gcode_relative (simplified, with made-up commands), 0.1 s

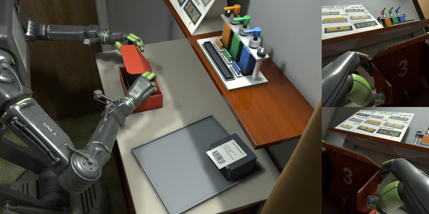R 495 -38 939, 55 62 -57, 59 19 78, 37, tips 15 24 123, 23 78 125, 6 74 124, -10 40 61, -21 40 55. L 500 160 937, 52 -63 -57, -59 22 -78, 50, tips 14 -17 125, 24 -88 126, 7 -75 125, -10 -41 66, -21 -39 60. Base. Camera 262 -930 1781, 21 66 -72, 96 -29 1

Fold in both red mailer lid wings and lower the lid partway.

T1 G91 G1 X-2.8 Y-0.9 Z-5.9 A0.2 B-0.8 C0.1 S18.0
T1 M100 (thumb) 0.0 1.2 -0.3
T1 M100 (index) 0.6 -1.6 -0.2
T1 M100 (little) 0.2 0.6 -1.4
T2 G91 G1 X-2.6 Y0.3 Z-6.2 A-0.1 B-1.0 C0.0 S47.9
T2 M100 (thumb) 0.0 2.7 0.0
